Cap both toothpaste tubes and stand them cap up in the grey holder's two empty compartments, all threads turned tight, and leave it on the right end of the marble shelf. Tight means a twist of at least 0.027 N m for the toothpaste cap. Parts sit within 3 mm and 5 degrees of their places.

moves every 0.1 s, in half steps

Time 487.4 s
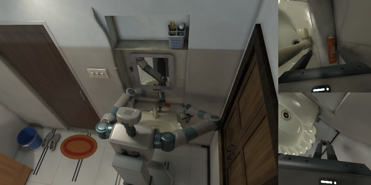C554 R551985498500600500596500527017e591874436 L488981548494598517518484597110e422870515

hold
R498498499 L496514501
L497532505
L496546507
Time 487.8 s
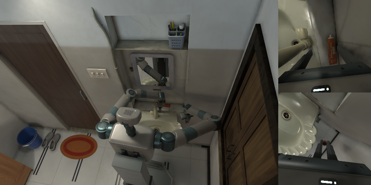C554 R551985498500600500596500527017e591874436 L488984549494598517518485597110e422872515

L498548507
L497542503
L498532501
L496516495498500501500
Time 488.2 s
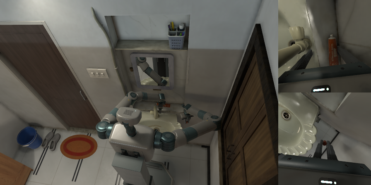C554 R551985498500600500596500527017e591874436 L488991550494598517518485597110e425879511

L497502490496500501484
L496494485492500502500
L495492483490500501483
L496490485490498501500
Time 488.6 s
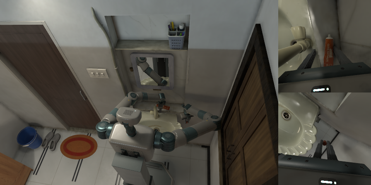C554 R551985498500600500596500527017e591874436 L488991548493599513518489598078e425880511

L495490483490498501484
L496490485492498502500e511498495
L496490485492500500500e510498497
L497490490
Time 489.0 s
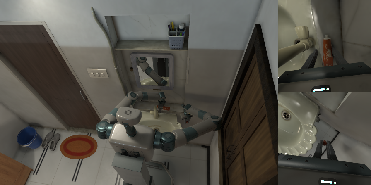C554 R551985498500600500596500527017e591874436 L488990546493599508517494598062e425879511

hold
hold
L497498497500500500484
hold
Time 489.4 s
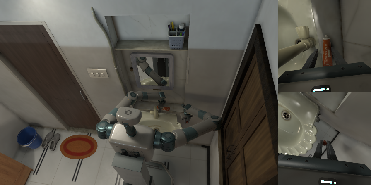C554 R551985498500600500596500527017e591874436 L488990546493600507518495598046e425879511

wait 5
L498496499
L498496501
hold
hold
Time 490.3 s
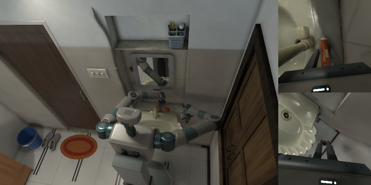C554 R551985498500600500596500527017e591874436 L488989546493599507518495598046e425879511

hold
L498498499500500500496
hold
hold
L497496497500500500496
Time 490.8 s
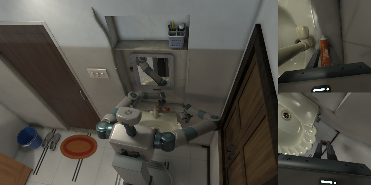C554 R551985498500600500596500527017e591874436 L488990546492599507518495598042e426879511

hold
L497496497500500500496
hold
L498498499500500500496
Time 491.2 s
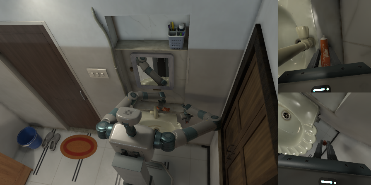C554 R551985498500600500596500527017e591874436 L488989546492599507518495598037e426879511

L498498499500500500506
hold
L497498497500500500506
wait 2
L497498497500500500506
L499494496
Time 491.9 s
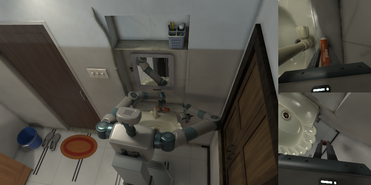C554 R551985498500600500596500527017e591874436 L488989546492599506517495598035e426879511

L513476486
L532456472499504498500
L559444450495512497500
L576446430491522496500
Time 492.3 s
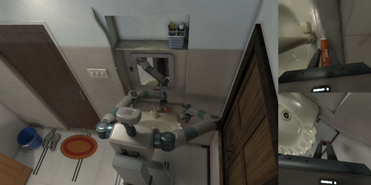C554 R551985498500600500596500527017e591874436 L494983541493600505521496598035e427876511

L570458409491534498500e543482484
L550468398493540498500e527478494
L522476394496544499500e504472505
L499482394498546501500e493476510
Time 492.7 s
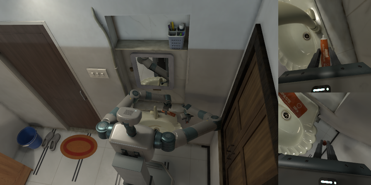C554 R551985498500600500596500527017e591874436 L503978525495600503543499590035e432871511

L485486396499548502500e495478510
L482488399501548504500e502478506
L483490405503548503500
L484492413505546505500
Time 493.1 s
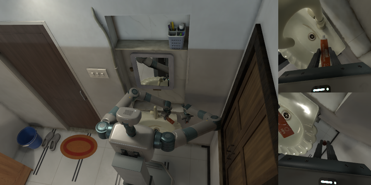C554 R551985498500600500596500527017e591874436 L501977509495600506566499575035e431867512

L482494422508546506500e513496494
L480496429510544507500e512512490
L479496435515544508500e507522490
L483496440517544508500e507530488
